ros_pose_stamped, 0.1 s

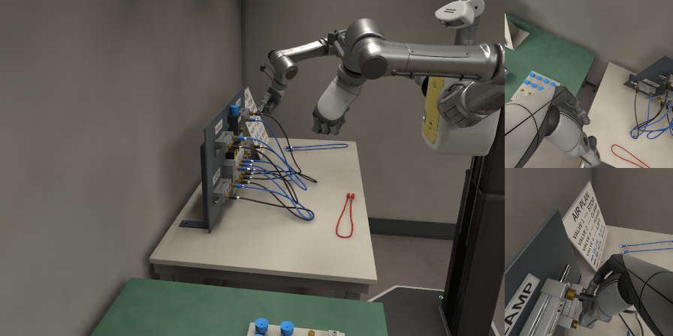R 758 -248 271, 49 37 -79, 0 -91 -42, 0, tips 18 39 121, 20 62 124, 7 49 67, -11 47 59. L 458 503 463, -12 -74 -66, -60 -48 64, 12, tips 16 -31 122, 18 -71 124, 7 -47 80, -11 -43 71. Base. Camera 471 1555 759, 16 -91 -37, -99 -17 0
right_pose: {position: {x: 0.7580, y: -0.2484, z: 0.2706}, orientation: {x: -0.944, y: 0.055, z: -0.249, w: 0.209}}
right_gripper: {position: 0.0005}
right_thumb: {thumb_x: 0.0178, thumb_y: 0.0387, thumb_z: 0.1214}
right_index: {index_x: 0.0196, index_y: 0.0623, index_z: 0.1239}
right_middle: {middle_x: 0.0068, middle_y: 0.0485, middle_z: 0.0667}
right_ring: {ring_x: -0.0109, ring_y: 0.0467, ring_z: 0.0594}
left_pose: {position: {x: 0.4581, y: 0.5031, z: 0.4629}, orientation: {x: 0.856, y: -0.315, z: 0.076, w: 0.403}}
left_gripper: {position: 0.0116}
left_thumb: {thumb_x: 0.0164, thumb_y: -0.0308, thumb_z: 0.1222}
left_index: {index_x: 0.0177, index_y: -0.0706, index_z: 0.1238}
left_middle: {middle_x: 0.0066, middle_y: -0.0466, middle_z: 0.0798}
left_ring: {ring_x: -0.0107, ring_y: -0.0434, ring_z: 0.0712}
base: {forward: 0.0000, left: 0.0000, turn_left: 0.000}

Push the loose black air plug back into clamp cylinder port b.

right_pose: {position: {x: 0.7595, y: -0.2479, z: 0.2713}, orientation: {x: -0.944, y: 0.054, z: -0.249, w: 0.209}}
right_gripper: {position: 0.0000}
right_thumb: {thumb_x: 0.0193, thumb_y: 0.0522, thumb_z: 0.1166}
right_index: {index_x: 0.0220, index_y: 0.0479, index_z: 0.1163}
right_ring: {ring_x: -0.0109, ring_y: 0.0468, ring_z: 0.0593}
left_pose: {position: {x: 0.4583, y: 0.5031, z: 0.4628}, orientation: {x: 0.856, y: -0.314, z: 0.075, w: 0.403}}
left_gripper: {position: 0.0118}
left_thumb: {thumb_x: 0.0167, thumb_y: -0.0308, thumb_z: 0.1223}
left_index: {index_x: 0.0175, index_y: -0.0702, index_z: 0.1237}
left_middle: {middle_x: 0.0062, middle_y: -0.0471, middle_z: 0.0794}
left_ring: {ring_x: -0.0107, ring_y: -0.0434, ring_z: 0.0713}
base: {forward: 0.0001, left: 0.0002, turn_left: 0.000}
